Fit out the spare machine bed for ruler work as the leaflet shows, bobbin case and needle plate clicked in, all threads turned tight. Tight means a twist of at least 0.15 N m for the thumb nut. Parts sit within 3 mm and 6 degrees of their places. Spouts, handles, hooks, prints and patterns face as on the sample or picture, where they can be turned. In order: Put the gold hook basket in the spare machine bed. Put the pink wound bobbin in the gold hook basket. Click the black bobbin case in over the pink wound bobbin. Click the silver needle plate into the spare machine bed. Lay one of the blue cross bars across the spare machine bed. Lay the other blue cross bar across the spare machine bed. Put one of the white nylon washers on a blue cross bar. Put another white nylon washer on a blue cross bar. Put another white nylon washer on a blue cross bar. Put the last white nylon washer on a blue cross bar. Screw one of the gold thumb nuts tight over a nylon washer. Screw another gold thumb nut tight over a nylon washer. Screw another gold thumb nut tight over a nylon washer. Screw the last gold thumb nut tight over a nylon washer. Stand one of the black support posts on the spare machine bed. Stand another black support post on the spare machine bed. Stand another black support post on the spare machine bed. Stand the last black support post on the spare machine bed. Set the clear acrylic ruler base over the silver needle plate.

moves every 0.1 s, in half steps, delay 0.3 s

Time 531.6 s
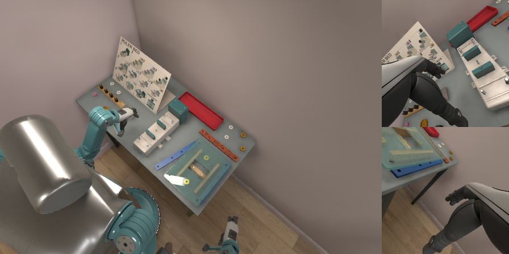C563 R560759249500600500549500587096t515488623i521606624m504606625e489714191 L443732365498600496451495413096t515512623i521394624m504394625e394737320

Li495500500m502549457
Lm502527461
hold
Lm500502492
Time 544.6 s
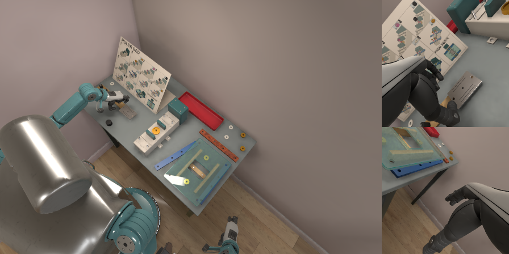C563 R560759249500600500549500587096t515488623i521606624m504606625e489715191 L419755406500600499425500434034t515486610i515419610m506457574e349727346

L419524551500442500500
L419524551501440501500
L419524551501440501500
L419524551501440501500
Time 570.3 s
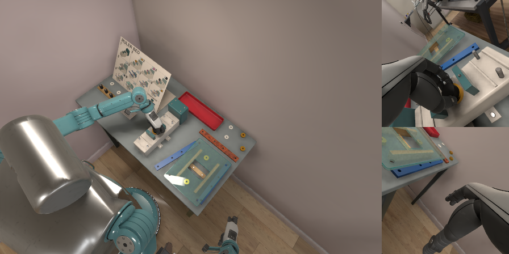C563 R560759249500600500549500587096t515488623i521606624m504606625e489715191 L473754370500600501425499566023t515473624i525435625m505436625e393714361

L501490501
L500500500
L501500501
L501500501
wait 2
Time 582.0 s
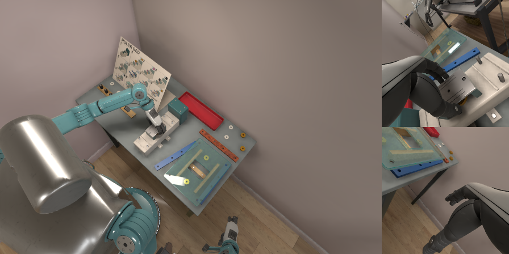C563 R560759249500600500549500587096t515488623i521606624m504606625e489715191 L473748370498600499425499566063t515492625i524414625m507414625e394710363

hold
L500494500
L499478501500498497500
L497472500
L497484500501498499500
hold
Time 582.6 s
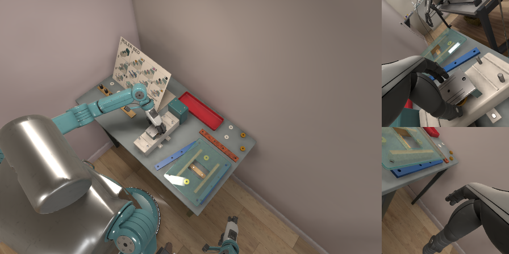C563 R560759249500600500549500587096t515488623i521606624m504606625e489715191 L473748370498600499425499566066t515494625i524413625m507413625e394710363

hold
Lt500498500i500502500m500502500
Lt500493500i500507500m500508500
Lt500489500i500512500m500512500
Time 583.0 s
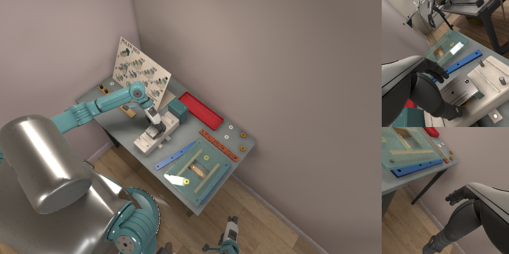C563 R560759249500600500549500587096t515488623i521606624m504606625e489715191 L473744370500600500424500565066t515494625i524413625m507413625e393710364

Lt500489500i500512500m500512500
Lt500490500i500512500m500512500
Lt500490500i500506500m500505500
Lt500501500i500501500m500501500
Lt500496499i500504499m500503499
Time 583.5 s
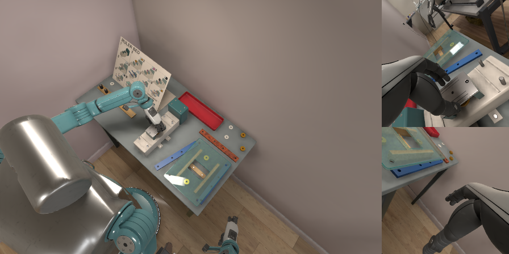C563 R560759249500600500549500587096t515488623i521606624m504606625e489715191 L473745370500600500424500565046t515485625i524424626m507424625e393710364

Lt500499500i500502500m500502500
Lt500496500i500502500m500501500
Lt501491498i499503499m499503499
Lt500499500i500501500m500501500
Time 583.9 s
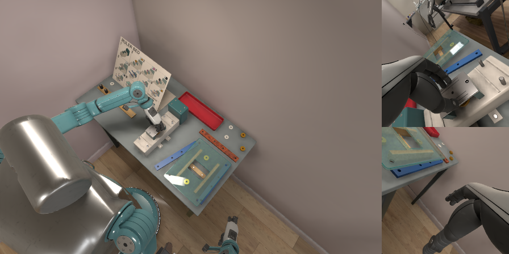C563 R560759249500600500549500587096t515488623i521606624m504606625e489715191 L473745370500600500424500565035t515479625i524430625m507430625e393710364

Lt499500500i500499500
Lt499503501m500499501
Li500499500
hold
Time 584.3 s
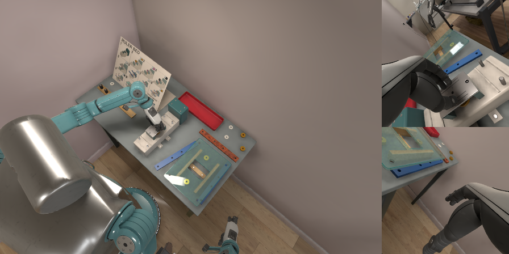C563 R560759249500600500549500587096t515488623i521606624m504606625e489715191 L473745370500600500424500565027t515474624i524432625m507432625e393710364

hold
L500504500
L501508499
L501508499
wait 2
L500504500t500499500
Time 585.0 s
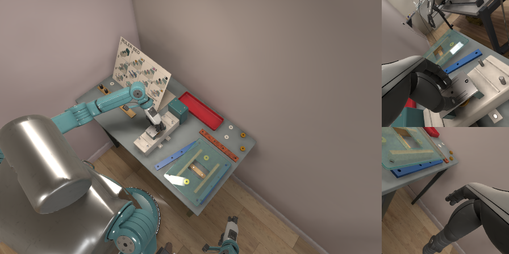C563 R560759249500600500549500587096t515488623i521606624m504606625e489715191 L473745370500600500424500565029t515475625i524432625m506432625e393710364

L500510500
L500516500m500499500
L499522501500500500500
L499528501
L499532501
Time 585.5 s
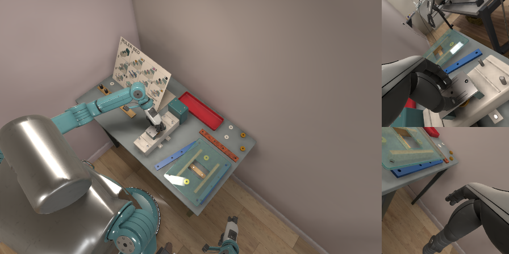C563 R560759249500600500549500587096t515488623i521606624m504606625e489715191 L473746370500600500424500565029t515476625i524432625m506432625e393710364

L499532501t500498500
Li500500501
L497532500
Lt499497500
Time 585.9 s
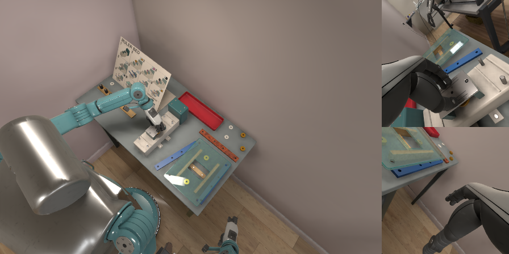C563 R560759249500600500549500587096t515488623i521606624m504606625e489715191 L473746370500600501424500565029t516476624i524432625m506432625e393710364

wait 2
Ri499500500m500495500 Lt499496499i500498500
Ri497500500m500471496
Ri495500500m501446477 Lt499495499
Ri495500500m502447460 Li500498501
Rm502468455
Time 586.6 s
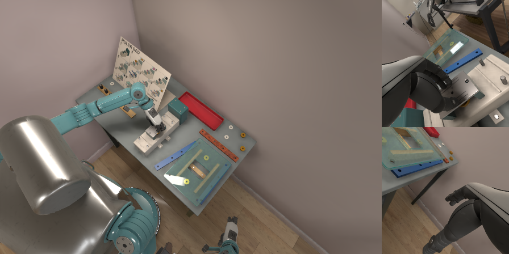C563 R560759249500600500549500587096t515488623i521606624m504603625e489715191 L474746370500600500424500565030t516476624i524433625m506431625e393710364

Lt498494500m500501500
Rm500499489
Rm500499496 Li500497501
Lt498494500
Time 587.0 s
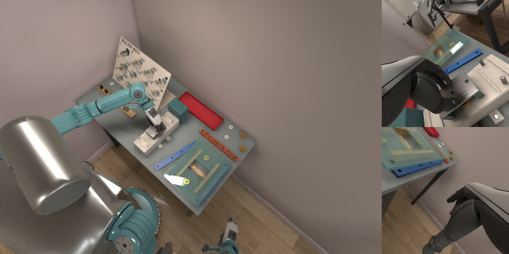C563 R560759249500600500549500587072t515488623i515605624m506544582e489715191 L474746370500600500424500565030t516476624i524432625m506431625e393710364

hold
R500500506t500502501i500492502 L499532501t498496500i501495501m500497501
R494500524500492500500t500507502i500490502 L499518501t498498499i501494500m500496500
R483502549500484500500t500512501i500491501 L497502500t498499499i501493500
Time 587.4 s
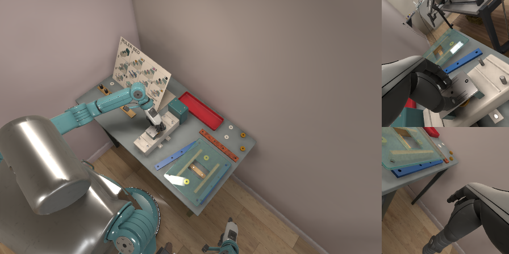C563 R560759249500600500549500587071t515488623i515605624m506543574e489715191 L473746370500600500424500565028t515475625i524432626m506432625e393710364

R474502574500476500500t500512501i500495500 L492486506t498500499
R467500588500470500500t500510500i500496500 L482470514t499502500i500495501
R460498596500468500500t500501500 L458470532t501504500i499501500
R459498600500466500500t500508501i500483501m500500498 L436484550i499503499
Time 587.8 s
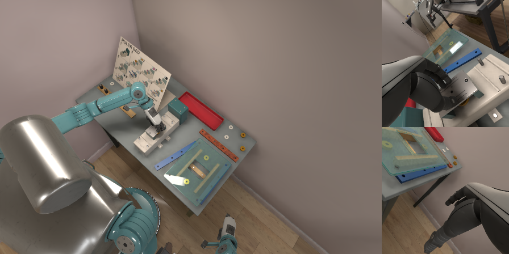C563 R557759255500600500542500591058t515495625i515595626m506543574e490715192 L473746370499600500424499565031t514474624i524427625m506429625e393710364

R459500603500466500500t500498499i500498500m500501500 L421496564i500504499
R460500601501466501500 L416498567i500502500
R460500601501466501500m500500501 L415502569
R459500600501466501500t500499500i500501500e556514563 L412506569
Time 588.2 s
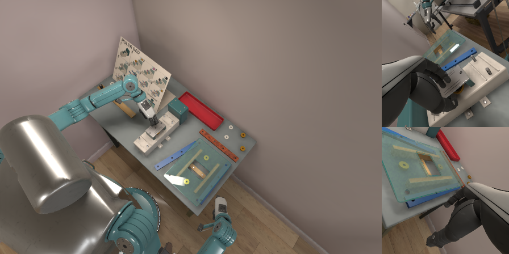C563 R548759279500600499516501599043t515505626i515584626m506543573e503717199 L461741380500600500424500565035t515477624i524428625m506428625e384709368

R459500600500466500500t501514501i501485500m500500498 L413508570
R460500599500468500500t500501500i500501500m500500501 L413508570
R466500593501470501500t500504500i500496500m500500499 L420506565
R468500584501472501500t499495499i499509499m500500501 L427506558
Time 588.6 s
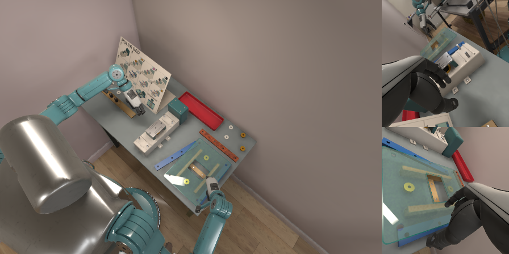C563 R541759297500600500494500600049t515502625i515589626m506544574e513719208 L445741393500600500424500565035t515478624i524428625m506428625e375707370

R473500567503478500500 L440506546
R479500548501484501500 L457506534
R489500525500490500500 L478502518
R498500509
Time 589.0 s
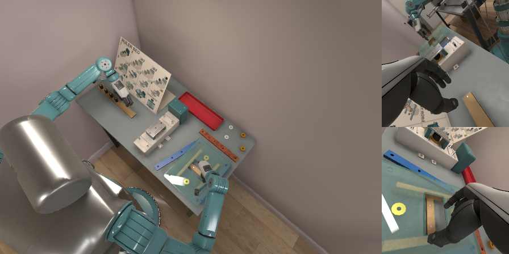C563 R534759316500600499473501596045t515505625i515587626m506544574e522721225 L428743406500600499424500565035t515478624i524428625m506428625e367703372

L500500500
hold
hold
hold
